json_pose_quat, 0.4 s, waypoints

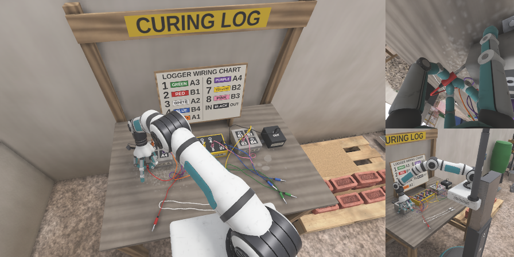R 527 324 83, -46 -5 -89, 9 -100 1, 11, tips 0 -15 131, 97 -31 142, 7 11 131, -7 11 131, -93 -30 144. Base. Camera 20 176 976, 63 -12 -76, -18 -98 0
{"arm": {"position": [0.527, 0.324, 0.083], "rotation": [0.015, 0.970, 0.041, -0.239], "gripper": 0.011, "thumb": [0.000, -0.015, 0.131], "index": [0.097, -0.031, 0.142], "middle": [0.007, 0.011, 0.131], "ring": [-0.007, 0.011, 0.131], "little": [-0.093, -0.030, 0.144]}, "base": [0.000, 0.000, 0.000]}

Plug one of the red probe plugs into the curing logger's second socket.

{"arm": {"position": [0.543, 0.326, 0.096], "rotation": [0.009, 0.993, 0.044, -0.113], "gripper": 0.000, "thumb": [0.000, -0.010, 0.128], "index": [0.100, -0.032, 0.140], "middle": [0.006, 0.008, 0.129], "ring": [-0.005, 0.007, 0.128], "little": [-0.094, -0.030, 0.143]}}
